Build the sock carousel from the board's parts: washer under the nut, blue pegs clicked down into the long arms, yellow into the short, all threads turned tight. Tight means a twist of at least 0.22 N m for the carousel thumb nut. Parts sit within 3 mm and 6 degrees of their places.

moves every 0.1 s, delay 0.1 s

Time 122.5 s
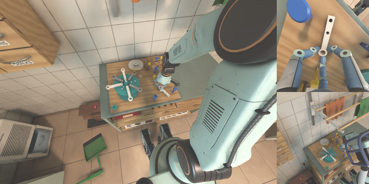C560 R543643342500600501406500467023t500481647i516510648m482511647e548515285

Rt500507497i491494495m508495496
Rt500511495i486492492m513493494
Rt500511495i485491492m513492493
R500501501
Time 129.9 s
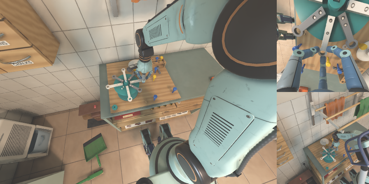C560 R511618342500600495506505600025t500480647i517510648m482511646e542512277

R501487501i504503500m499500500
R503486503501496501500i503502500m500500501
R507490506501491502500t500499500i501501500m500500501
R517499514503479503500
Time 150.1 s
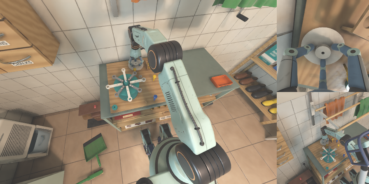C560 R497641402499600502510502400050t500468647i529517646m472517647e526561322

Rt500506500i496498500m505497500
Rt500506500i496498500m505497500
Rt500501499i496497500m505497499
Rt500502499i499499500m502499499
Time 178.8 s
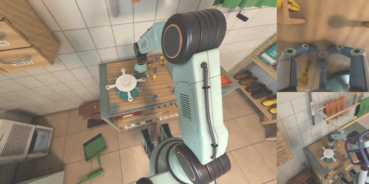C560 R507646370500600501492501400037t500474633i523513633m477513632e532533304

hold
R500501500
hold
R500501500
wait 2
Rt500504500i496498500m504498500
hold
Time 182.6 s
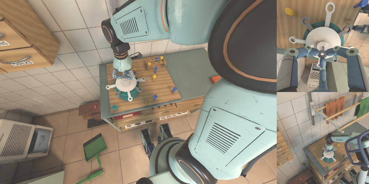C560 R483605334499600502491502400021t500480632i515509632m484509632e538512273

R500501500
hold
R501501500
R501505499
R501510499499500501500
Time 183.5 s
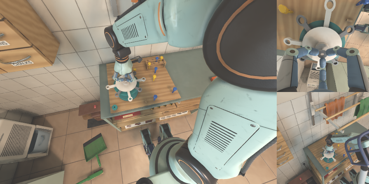C560 R484611334498600500492500400021t500480632i515509632m484509632e537512275

hold
hold
R500501500
R500503500
R500505500t500503499i496497497m505498497
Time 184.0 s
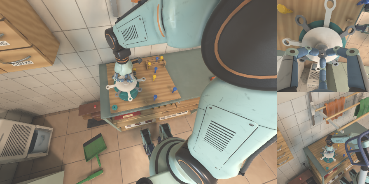C560 R484612334498600500492500400021t500480632i515509632m484509632e537513275

R500505500
R500505500
R500505500
R500504500
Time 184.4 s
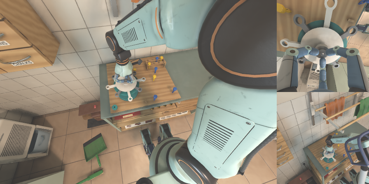C560 R484614334498600500492500400021t500480633i516508632m484509632e536513276

hold
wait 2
Rt500501500i498499499m503499499
R500499500t500500499i499500500m501500500
Rt500498500i502501500m498501500
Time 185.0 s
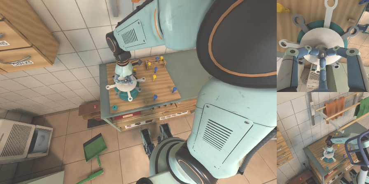C560 R484614334498600500491500400021t500480633i516508632m484509632e536513276

R500497500t500495500i504502500m496502500
R500492500t500495500i506504500m494503500
R500487500
R500485500m497502500
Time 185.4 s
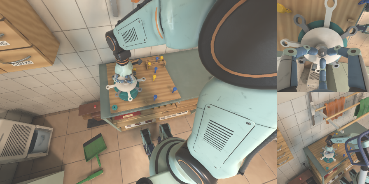C560 R484612334498600500491500400031t500475633i520511632m480511632e537512275

R500485500
R500490500i501501500
hold
R500500500
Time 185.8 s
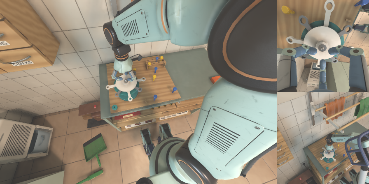C560 R484607334498600501491500400035t500474632i522512632m478512632e538512274

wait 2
Rt500494506i506503506m494504506
Rt500479513i521512514m479512514
Rt500460515i533519515m467519515
Rt500453508i538522508m462522508
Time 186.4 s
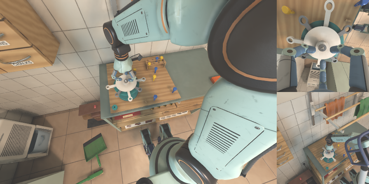C560 R484607334498600500491500400063t500461643i535520643m465520643e538512274

hold
Rt500482498i517510498m483510498
Rt500494498i508505498m492505498
hold
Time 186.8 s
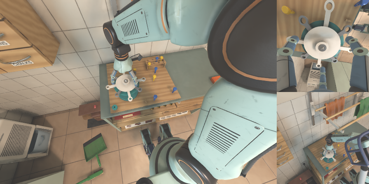C560 R484607334498600500491500400142t500419647i568539647m432539647e538512274

R499499499t500505499i496498499m504498499
R496498494501500500500t500515500i490494500m510494500
R492496488501500499500i490494500m510494500
R489495484501500498500t500510500i490494500m510494500
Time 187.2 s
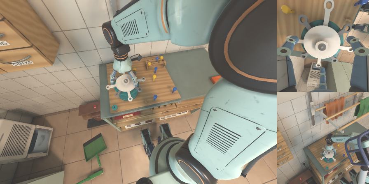C560 R483606332498600501491501400128t500428647i563536647m437536647e538511272

R488495483501499498500t500505500i491495500m509495500
R487495482501499498500t500504500i490494500m510495500
R487496481502500498500t500504500i490494500m510495500
R487498481501500498500t500506500i490494500m510494500
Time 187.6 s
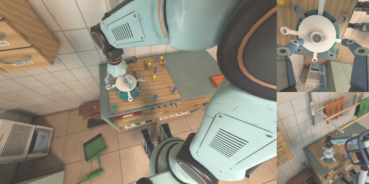C560 R477604324502600503492503400105t500437647i551530647m449530647e538510270

R487500481501500498500t500508500i490494500m510494500
R487502482501500498500t500509500i490494500m510494500
R487504481501500498500t500509500i490494500m510494500
R487506481501500498500t500508500i489494500m510494500
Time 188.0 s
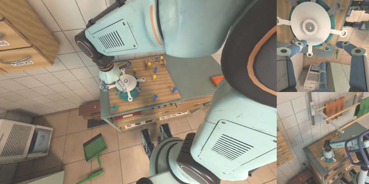C560 R472604316505600505492506400081t500446647i539523647m460523647e536511269

R488508483501500498500t500508500i489494500m511494500
R489510484501500499500t500511500i495497500m505497500
R489513484501500499500t500512500i496498500m505497500
R490515485501500498500t500513500
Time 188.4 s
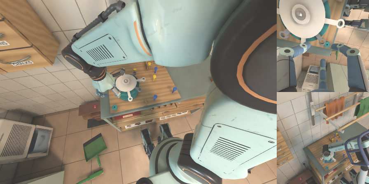C560 R467608309507599507492508401058t500458647i529517647m470517647e532511269

R491516487t500502499i495497499m506497499
R493519490t500504498i492495497m508495497
R495520492500500500500t500503500i500500499m499500500
R497522495501500499500i503501501
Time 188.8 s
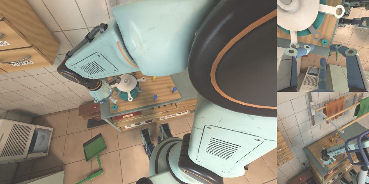C560 R463616303509599508492509401042t500466646i523513645m477513645e527513270

R499522497
R500523499i502501501m498501500
R500523500
R500523500
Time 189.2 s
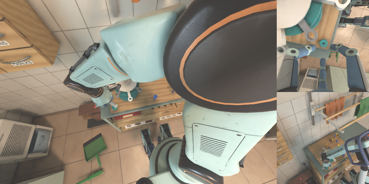C560 R463626302510599509493510401047t500469647i527515647m473516647e522516272

R501522500
R501520500
R501517501
R500510500
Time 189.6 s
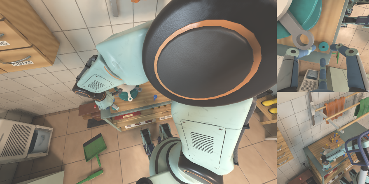C560 R463635302510599509493510401047t500469647i527515647m473516646e518518274

R500503500
hold
hold
R502506500
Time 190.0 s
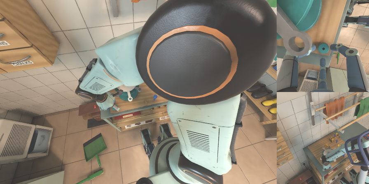C560 R463637303510599509493510401047t500469647i527515647m473516646e518519274

R503513500
R502514500
R502510500
R501506500
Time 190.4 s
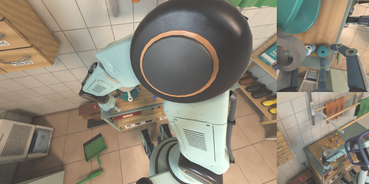C560 R464642303510599509493510401047t500469647i527515647m473516646e516520275

hold
hold
Rt500505500i495498500m503498501
R501502500
Rt500506500i495497500
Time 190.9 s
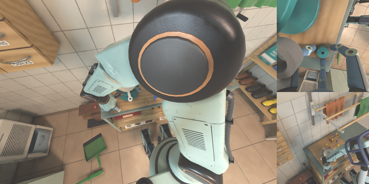C560 R464642303510599509493510401041t500472647i524514647m474515646e516520276

Rt500505500i495497500m504498500
Rt500505500i495497500m504498500
Rt500506500i498499500
Rt500500499i500500499m505497500
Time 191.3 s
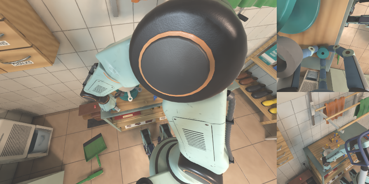C560 R463642303509599509492510401035t500478647i520512647m474515647e516520276

R502501501t500499499
R501493501
R500481500m505497500
R499463499m502499499
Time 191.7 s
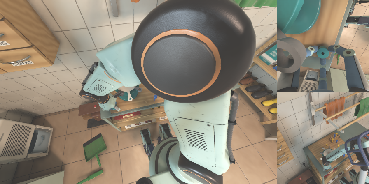C560 R464638303510599509492510401033t500476646i521512646m478513647e518519274

R499448500t500506498i493496497m507496496
R499441500t500510496i487493495m512493494
R500439500t500513494i484491492m515491492
R501436502i485491493m515491493
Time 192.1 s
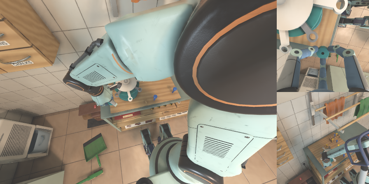C560 R464614303510599509493510401029t500478646i519512646m480512646e529512269

R504439507t500512495
R513449522
R522464537
R529481547
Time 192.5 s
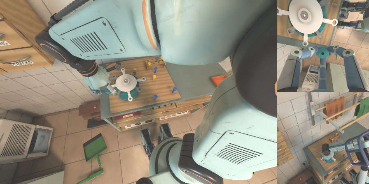C560 R469591312510599509493510401029t500478646i519512646m480512646e537509266

R531495551
R530508548
R526517541
R515522524
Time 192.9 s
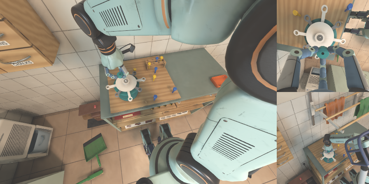C560 R482593332510599509492509401029t500478646i519512646m480512646e538511270

R505522508
R501513501i487490493m514491493
Rt500508497i492492496m509494496
hold
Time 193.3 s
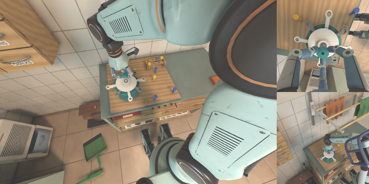C560 R484599334510599509493510401029t500478646i519511646m480512646e537511272

Ri491493496
R499502500
R500507500499500502500
R501512500498500504500
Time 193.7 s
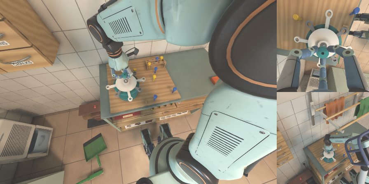C560 R483601334509599509493509401029t500477646i520511646m480512646e537511272

R501515500498500503500
R501515500
R500509500
hold
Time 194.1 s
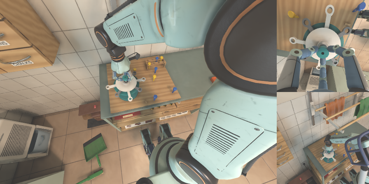C560 R484606334507600507492507401029t500477646i520511646m480512646e536512273

Rm508494497
hold
hold
R500501500
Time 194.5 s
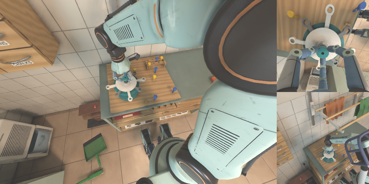C560 R484606334507600507492508401030t500477646i520511646m480512646e536512273

R500503500
R500504500
R500504500
R500503500
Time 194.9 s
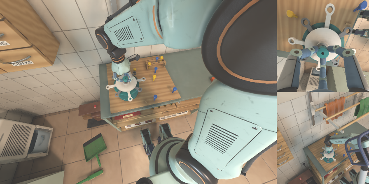C560 R484608334507600507492507401030t500477646i519511646m480512646e536512274

R500503500
hold
hold
hold
R500500501500521500500
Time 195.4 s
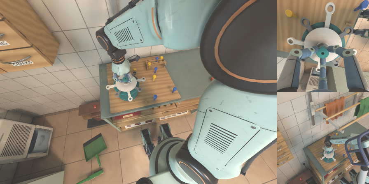C560 R484608334507600507492507401030t500477646i519511646m480512646e536512274

R500500501500542500500
R500500501500549500500t500509496i490492495m509492495
R500500501500549501500t500511496i488491494m511491495
R500500501500549501500t500512495i487490493m512490494
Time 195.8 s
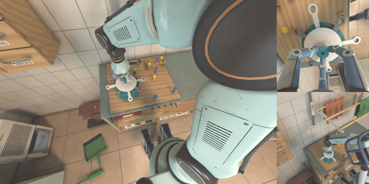C560 R483609334509600502438507421029t500478646i520511646m480512646e534514276

R500500501500550500500t500513495i486490493m513490494
R501500501499550500500
R501500500499550501500m512490494
R501500500500551500500
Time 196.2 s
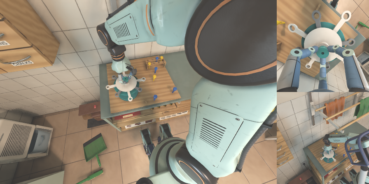C560 R483609334506600495401505485029t500478646i519511646m480512646e534515278

R501500501500549500500
R501500500500549501500
R501500500500546501500
R501500500499528500500
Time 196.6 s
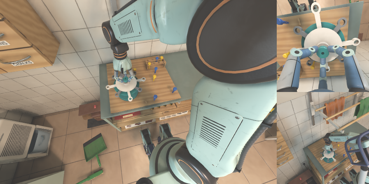C560 R483609334500600492418504557029t500478646i519511646m480512646e535514278

R500500500500509500500
hold
R500500500500500500500t500509496i490493495m507492496
hold
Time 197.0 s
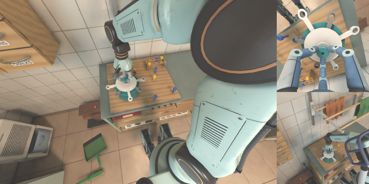C560 R483609334499600492429504570029t500478646i519511646m480512646e535514278

R500500500500499500500t500507497i493495496m505494497
R500500500500496500500t500503499i497498499m502498499
R500500500500492501500t500499500i501500500m500501500
R500500500501483502500t500497500i503501500m498502500
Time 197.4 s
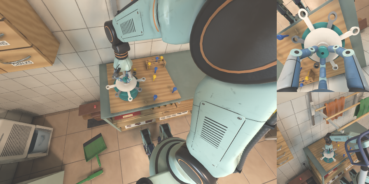C560 R483609334499600492426505567031t500477646i520512646m479511646e535514278

R501500500502474502500t500497500i504501500m497502500
R500500499504462502500
R500500499505450502500
R500500499505446502500t500499500i501501500m499501500
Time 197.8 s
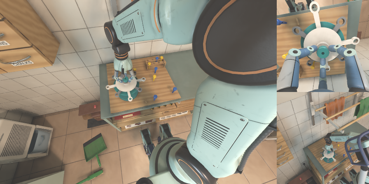C560 R483609334499600496403500524038t500474646i523513646m476513646e536513276

R500500499505445501500t500499500
R500500500503445500500t500498500
R500500500501444500500
R500500501500444500500
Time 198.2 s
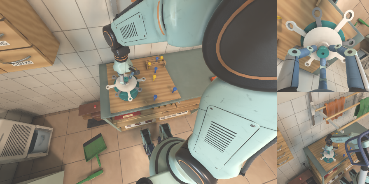C560 R483609334499600501417500444040t500472646i524514646m476514646e537512275

R501500500500445500500
R500500500501445500500
R500500500501445500500
R500500500500445500500
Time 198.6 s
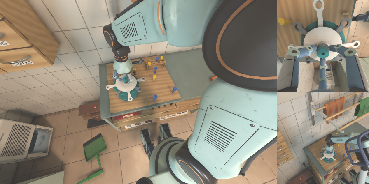C560 R484609334499600501487501401040t500471646i524514646m476514646e537512274

R500500500500449500500
R500500500500468500500
R500500500500489500500
R500500500501498500500
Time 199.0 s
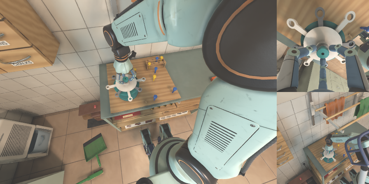C560 R484609334499600501545501411040t500471646i524514646m476514646e537512275

hold
hold
R500500500500503500500t500504500i497498500m504498500
R500500500499507500500
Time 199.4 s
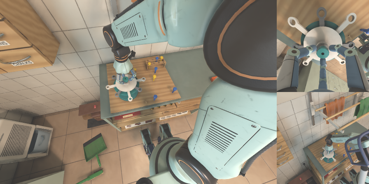C560 R484609334499600502545502411040t500471646i524514646m476514646e537512274

R500500500499513500500t500504500i497498500m504498500
R500500500500521500500t500504500i497498500m504497500
R500500500500536500500t500504500i497498500m501499500
R500500500500549500500t500499500i500501500
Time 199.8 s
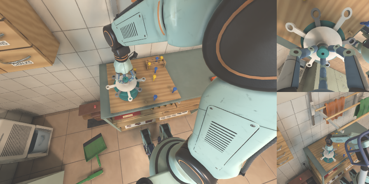C560 R484609334499600501521501402032t500476647i521511646m480513647e537512274

R500500500500556500500t500504498i494498498m506496497
R500500500500558500500t500508496i489495495m511492494
R500500501500557500500t500511496i486493494m514490493
R500500501500558501500
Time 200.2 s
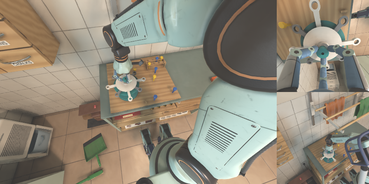C560 R484609334499600501440501420030t500477646i520511646m481513646e537512274

R500499500500557501500
R500499500499558500500m511489494
R500500501499558500500
R500500501500559501500
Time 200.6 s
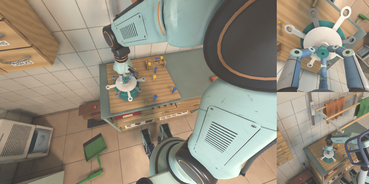C560 R483609334499600501400499494029t500478646i520511646m482513646e537512275

R501500500500558501500
R501500500500558500500
R500500500500558500500
R500500500500558501500
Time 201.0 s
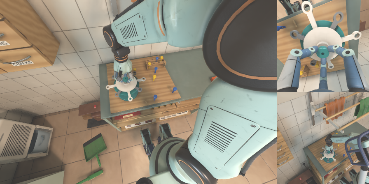C560 R484609334499600501431499573029t500478646i520511646m482513646e537512274

R501500500500558501500
R501500500500558500500
R501500500500558500500
R500500500500558501500
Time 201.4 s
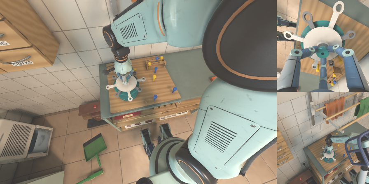C560 R484609334500600501513499599029t500478646i520511646m482513646e537512274

R500500500500557501500
R500500500500557500500
R500500500500558500500
R500500500500558501500
